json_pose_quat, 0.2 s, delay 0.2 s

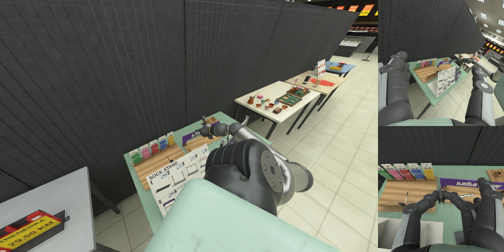R 374 -674 297, 76 -26 -59, -31 -95 1, 0, tips 0 -11 144, 23 78 145, 0 7 146, -23 79 145. L 455 157 598, 29 -95 -7, -88 -30 38, 126, tips 0 76 145, 23 -74 147, 0 -74 147, -23 -74 147. Base. Head -60 40. Camera 95 -75 892, 38 -67 -64, -87 -50 0
{"right": {"position": [0.374, -0.674, 0.297], "rotation": [0.076, 0.881, -0.140, 0.445], "gripper": 0.000, "thumb": [0.000, -0.011, 0.144], "index": [0.023, 0.078, 0.145], "middle": [0.000, 0.007, 0.146], "ring": [-0.023, 0.079, 0.145]}, "left": {"position": [0.455, 0.157, 0.598], "rotation": [0.503, 0.661, -0.315, 0.460], "gripper": 0.126, "thumb": [0.000, 0.076, 0.145], "index": [0.023, -0.074, 0.147], "middle": [0.000, -0.074, 0.147], "ring": [-0.023, -0.074, 0.147]}, "base": [0.000, 0.000, 0.000], "head": [-1.048, 0.691]}

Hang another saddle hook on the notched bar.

{"right": {"position": [0.334, -0.729, 0.309], "rotation": [0.149, 0.849, -0.275, 0.426], "thumb": [0.000, 0.001, 0.139], "middle": [0.000, -0.011, 0.137]}, "head": [-1.046, 0.691]}
